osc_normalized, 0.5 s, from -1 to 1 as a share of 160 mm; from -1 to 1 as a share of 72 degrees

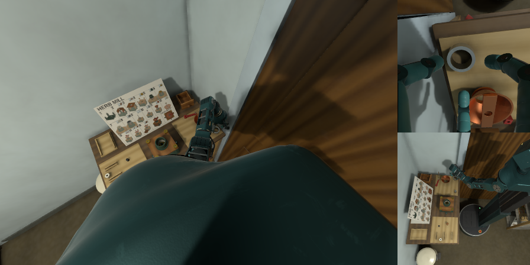R 386 -375 882, 0 1 -100, 57 82 1, 65, tips 0 -40 152, 36 21 152, -36 21 152. Base. Camera 82 -35 1662, 38 -25 -89, -55 -84 0

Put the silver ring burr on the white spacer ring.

[-0.005, -0.017, -0.060, -0.001, -0.003, -0.012, 0.11, 0.000, -0.003, 0.006, 0.000, 0.000, 0.000, 0.000, 0.000, 0.000, 0.000, 0.000, 0.000]
